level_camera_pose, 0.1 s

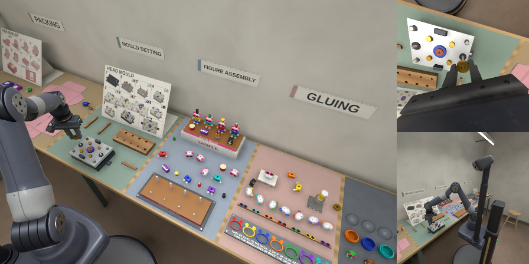R -587 817 713, 0 100 0, -100 0 -6, 29. Base. Camera 1736, 0 74 67, 100 0 0
R353704428500600500400500494029 B500500500

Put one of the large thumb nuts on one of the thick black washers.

R353705428500600500400500494000
